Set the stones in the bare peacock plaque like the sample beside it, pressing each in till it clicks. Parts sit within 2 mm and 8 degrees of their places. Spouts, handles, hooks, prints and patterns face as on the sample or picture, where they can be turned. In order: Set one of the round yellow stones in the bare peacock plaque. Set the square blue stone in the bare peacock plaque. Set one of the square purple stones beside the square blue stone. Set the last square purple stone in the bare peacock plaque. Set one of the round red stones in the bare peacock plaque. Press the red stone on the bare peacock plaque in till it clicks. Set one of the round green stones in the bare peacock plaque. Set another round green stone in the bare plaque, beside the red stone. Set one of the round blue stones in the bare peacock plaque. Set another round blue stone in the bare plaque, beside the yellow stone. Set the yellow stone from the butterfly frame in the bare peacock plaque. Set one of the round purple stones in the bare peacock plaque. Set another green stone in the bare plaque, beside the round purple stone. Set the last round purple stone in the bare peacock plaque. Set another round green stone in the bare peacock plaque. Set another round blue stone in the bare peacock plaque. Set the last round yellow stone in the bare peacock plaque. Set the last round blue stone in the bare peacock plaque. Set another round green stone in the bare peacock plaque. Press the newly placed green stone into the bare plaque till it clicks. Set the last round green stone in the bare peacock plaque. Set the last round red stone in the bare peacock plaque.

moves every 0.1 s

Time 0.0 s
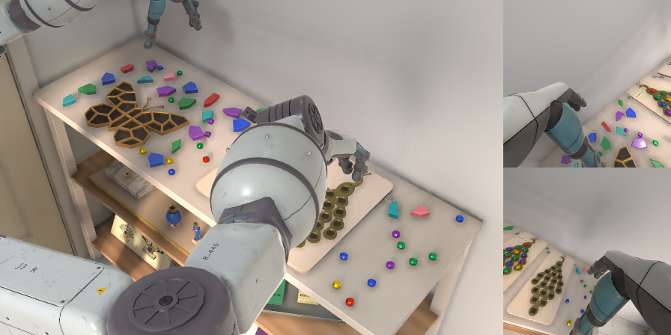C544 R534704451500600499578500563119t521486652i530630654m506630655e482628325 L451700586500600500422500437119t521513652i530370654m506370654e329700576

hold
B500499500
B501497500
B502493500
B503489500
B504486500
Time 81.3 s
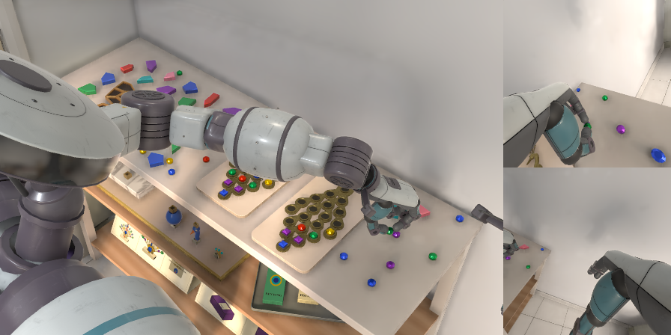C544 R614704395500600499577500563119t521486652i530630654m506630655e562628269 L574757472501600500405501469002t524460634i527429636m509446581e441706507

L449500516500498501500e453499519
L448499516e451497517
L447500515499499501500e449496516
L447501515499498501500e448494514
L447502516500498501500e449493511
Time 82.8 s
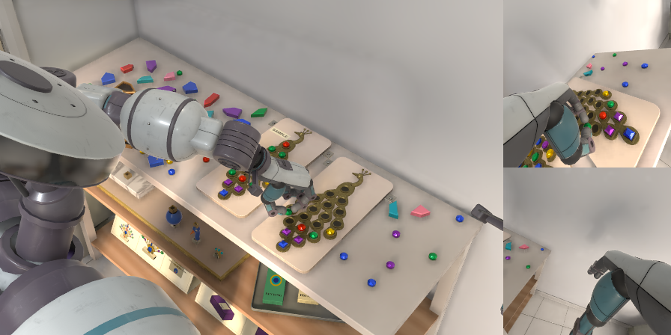C544 R614704395500600499577500563119t521486652i530630654m506630655e562628269 L521760488500600500407500463003t524460634i527429636m509445579e388700520

L502503495t502487493i503513492m500500501
L502505494t502483491i503516490
L502506495t502482491m500499500
L502506498t502482491i501517489
L501506500
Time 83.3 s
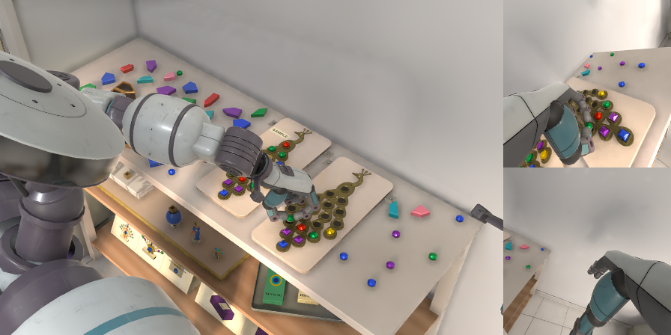C544 R614704395500600499577500563119t521486652i530630654m506630655e563628269 L522762486500600500407500463002t523459634i533429636m509444579e390702519

L500506500
L500506499
L500507499
L500509499
L500512499500500500500
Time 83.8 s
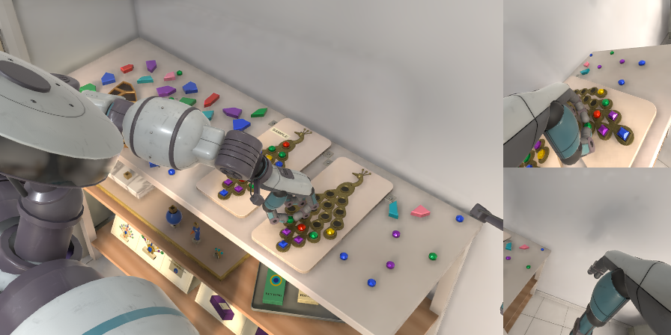C544 R613704395500600499577500563119t521486652i530630654m506630655e563628269 L522764486500600500407500463003t524460634i529429636m509444579e390704519

L500515499
L500516498
L500516498
hold
hold
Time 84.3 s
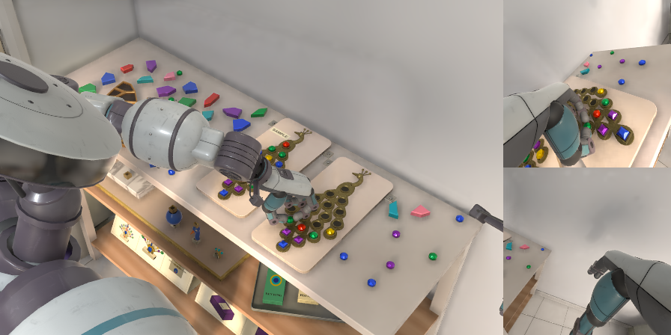C544 R613704394500600499577500563119t521486652i530630654m506630655e563628269 L522765486501600500407501463004t523461632i529429635m509444579e389704518

L499512498t501490497i500509496
L500507498t500499500i500501500
L500498498t500501500i501500500e502496501
L501488497500499500500i501499500e503492503
L507481493500495500500t501502500i500499500e513498501
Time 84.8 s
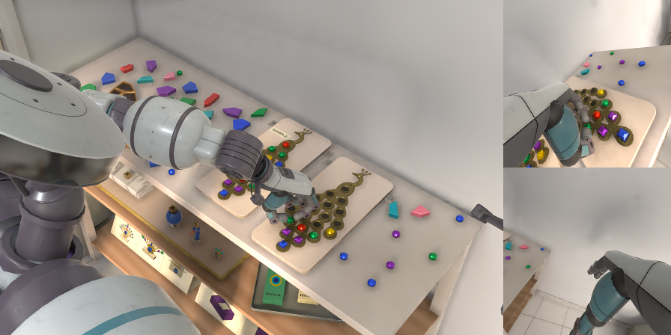C544 R614705395500600499577501563119t521486652i530630654m506630655e562628269 L522763485500600500407500463004t523461632i529428635m509444579e390703519

L514483487500491500500t501504500i499494500m500501504e525506498
L523490480501487500500t501507502i498490501m500500507e539514494
L529496475501483500500t500506501i497491500m500500507e550520488
L532500472501481501500t500503500m500500507e556523483
L532500472501480501500t500499500m500501506e559522480
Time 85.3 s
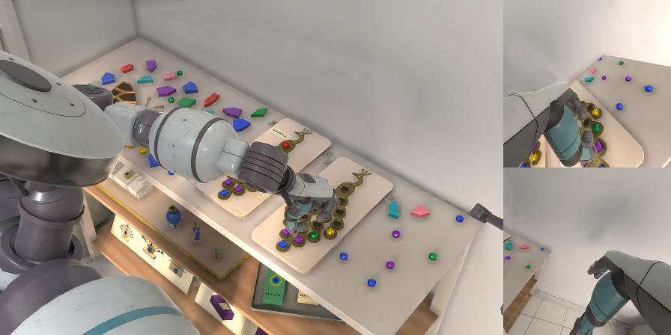C544 R614704395500600499577500563119t521486652i530630654m506630655e562628269 L534758474500600499420500440016t524468633i526418635m509444587e411710514

L531501471501481500500m500501505e558520477
L530503472501482500500e555518475
L526507478501485500500m500500502
L519513484501489500500
L510513491501493500500
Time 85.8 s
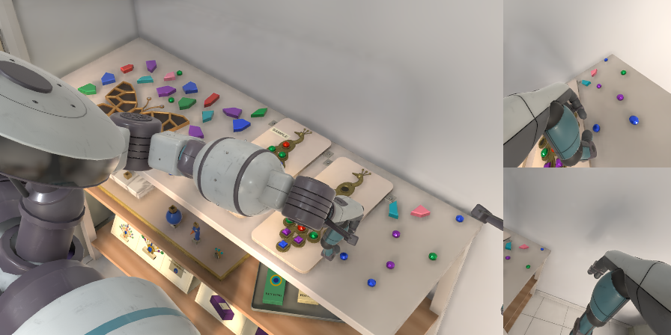C544 R614704394500600499577501563119t521486652i530630654m506630655e563628269 L549761462500600500441500419014t524466633i526418635m509445593e435720502

L503510497
L500506500
hold
hold
hold
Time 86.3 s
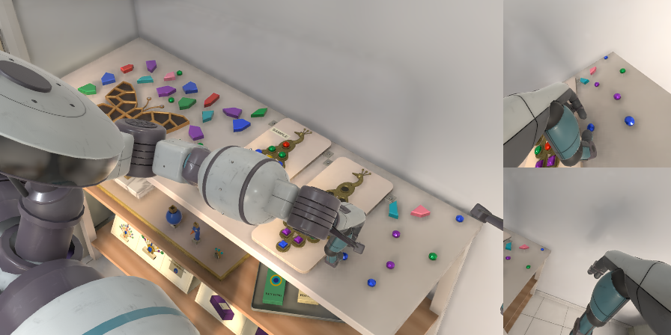C544 R614704395500600499577500563119t521486652i530630654m506630655e562628269 L549764461500600500443500418014t524466633i526418635m509445593e437722500

L501503500500502500500t500497500i500503501
L501506500500504500500t500495500i500505501
L501508501500504500500i500505500
L501508501499503500500i501506500
L501506500i501506500
